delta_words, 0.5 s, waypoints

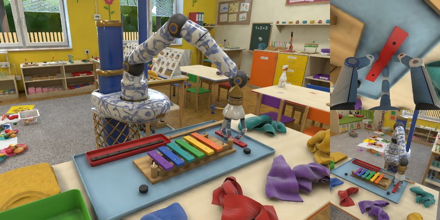R 293 446 906, -1 100 0, 85 1 52, 34, tips 0 -26 147, 20 14 146, -21 14 146. Base. Camera 466, 0 34 94, 100 -1 0

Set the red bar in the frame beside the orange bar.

R left 5 up 46 near 4 close 15t500507498i498496498m502495499 B500500500
